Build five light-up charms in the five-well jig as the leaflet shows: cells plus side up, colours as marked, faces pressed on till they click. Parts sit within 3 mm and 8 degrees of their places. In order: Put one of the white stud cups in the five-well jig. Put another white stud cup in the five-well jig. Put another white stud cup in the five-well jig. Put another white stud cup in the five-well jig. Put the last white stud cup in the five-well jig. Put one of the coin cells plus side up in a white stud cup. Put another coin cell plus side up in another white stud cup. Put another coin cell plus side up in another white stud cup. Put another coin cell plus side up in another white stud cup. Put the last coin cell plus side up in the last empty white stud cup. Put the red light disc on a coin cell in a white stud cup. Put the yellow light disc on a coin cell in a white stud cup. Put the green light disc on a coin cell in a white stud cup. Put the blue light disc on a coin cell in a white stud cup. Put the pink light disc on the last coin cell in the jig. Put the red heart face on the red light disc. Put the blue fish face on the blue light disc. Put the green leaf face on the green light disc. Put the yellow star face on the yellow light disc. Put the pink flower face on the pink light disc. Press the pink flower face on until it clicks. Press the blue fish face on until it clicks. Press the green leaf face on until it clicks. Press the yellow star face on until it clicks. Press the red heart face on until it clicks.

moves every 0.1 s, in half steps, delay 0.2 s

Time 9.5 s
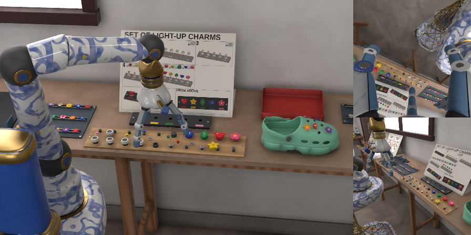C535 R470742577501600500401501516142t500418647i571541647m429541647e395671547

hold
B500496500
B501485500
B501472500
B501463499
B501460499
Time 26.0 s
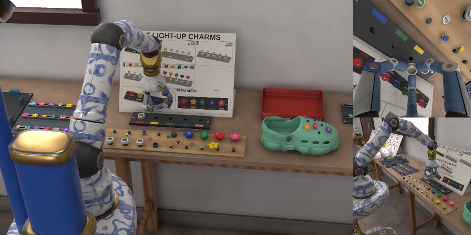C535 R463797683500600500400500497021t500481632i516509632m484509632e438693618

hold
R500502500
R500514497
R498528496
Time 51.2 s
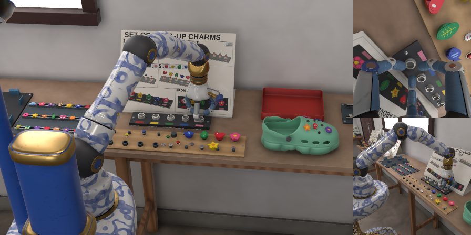C535 R502801676500600501405500468029t500477632i519511632m481511632e458702617

R452492475499534501500
R447498472497536500500
R447500472497534500500
R447502475499534501500
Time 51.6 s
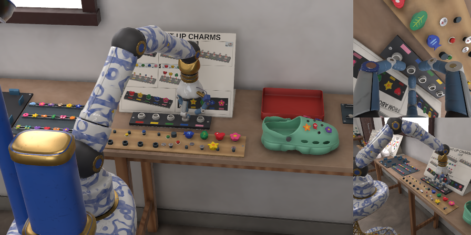C535 R493797671500600501401500489030t500477632i519512632m480511632e451694613

R448502474499534501500
R448504474497534500500
R448504474499534499500
R448504474500534500500
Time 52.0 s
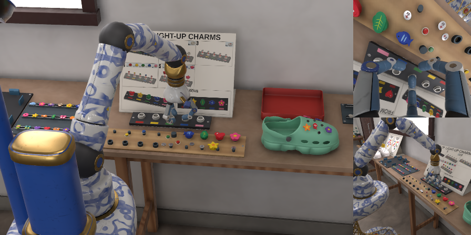C535 R482798665500600501401500515030t500477632i520512632m480511632e444688610

R447504472499534501500
R449504472499534501500
R451502474499532501500
R457500476497528500500
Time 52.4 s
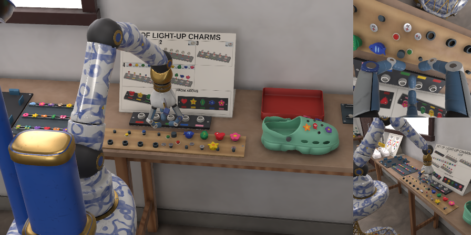C535 R470799660500600501408500539030t500477632i520512632m480511632e437684607

R464500483497524500500
R474502490499516501500
R483500492500510500500
R493500496500506500500
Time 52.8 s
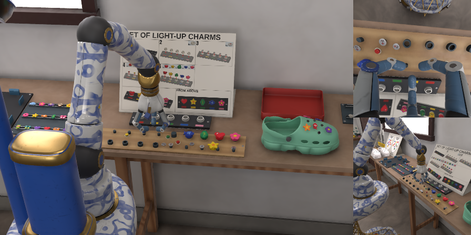C535 R461799655500600500419500558030t500477632i520512632m480511632e431681603

R497500497
hold
hold
R501500499500504500500t500506500i496497500m504498500
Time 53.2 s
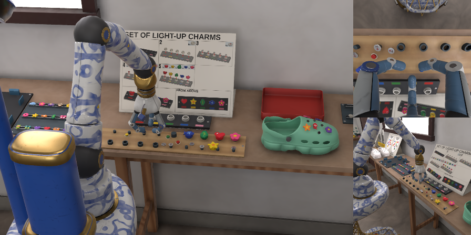C535 R459799654500600500422500562030t500477632i520512632m480511632e430680603

R506500497500510500500
R510498495500518500500m504498500
R512498492500528500500t500500499i498499499m502499499
R517500488500538500500t500500499i498499499m502498499
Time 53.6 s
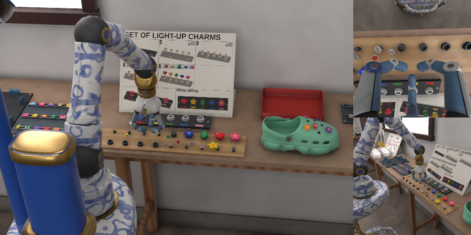C535 R460799653500600500425500566022t500482632i516509632m483510632e430680603

R521500486500546500500t500499501i499500500m500499500
R523500484499552501500t500501500i498499499m502499499e495502506
R525500482497556500500i498499499m502499499
R526500483499556499500t500501500i500500501m501500500
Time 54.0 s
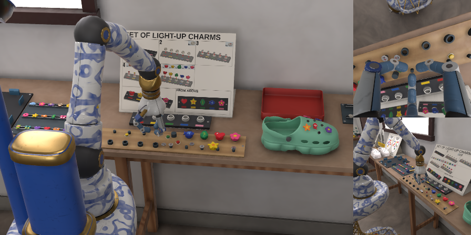C535 R463799651500600501448499585019t500482632i515509632m485508632e430680602

R525500485499554499500t500501500i499499500m501499500
R521498486500546500500t500500501i500500501m500500501
R517498488500538500500t500500501i501500501m499501501
R512500490500528500500i501501501m499501501
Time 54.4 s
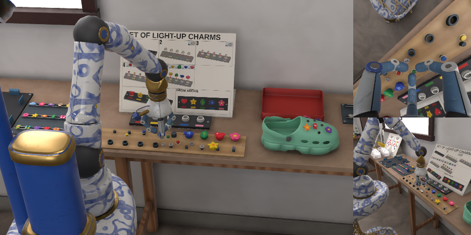C535 R469799647500600500486500599016t500483632i514508632m486508631e429680603

R508500494500518500500
R504500498499508499500
hold
R500500500500500500500
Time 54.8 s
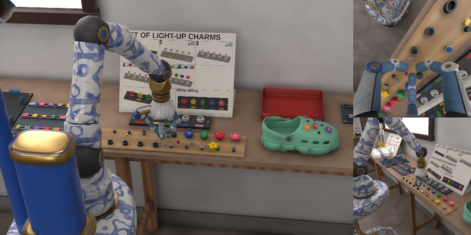C535 R471799646500600500504500600018t500483633i514508633m486508632e429681603

hold
R500502500
R499512499
R500522497
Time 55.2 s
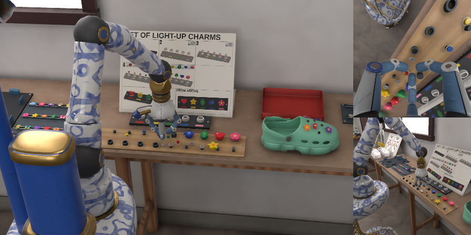C535 R471799646500600500504500600018t500483633i514509633m486508632e429681604

R501528499
R500530500
R500526500
R499524499
